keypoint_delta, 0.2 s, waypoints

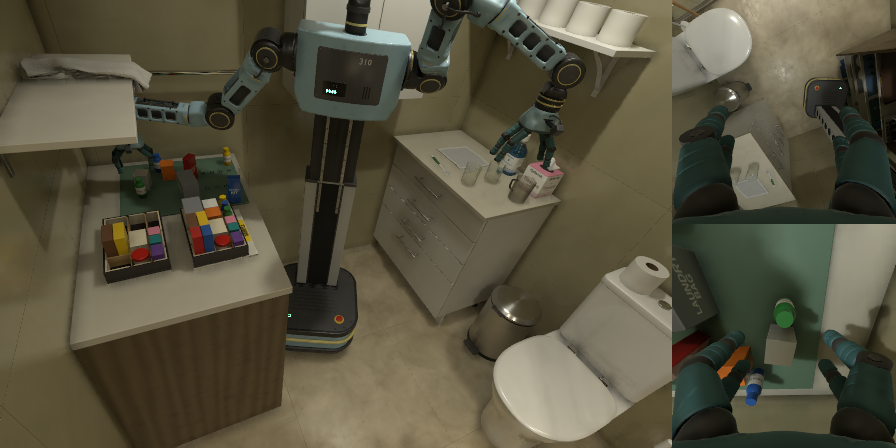R -621 739 1099, -2 100 4, -92 0 -40, 81, tips 18 -49 131, 19 48 131, -19 48 131, -19 -48 131. L 547 401 837, 0 100 0, -100 0 0, 112, tips 19 66 131, 19 -66 131, -19 -66 131, -19 66 131. Base. Camera 863, 8 64 77, 99 -13 0

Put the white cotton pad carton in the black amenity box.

R492511533510500479500500507t500500500i500500500m500500500r500499500 L500500500
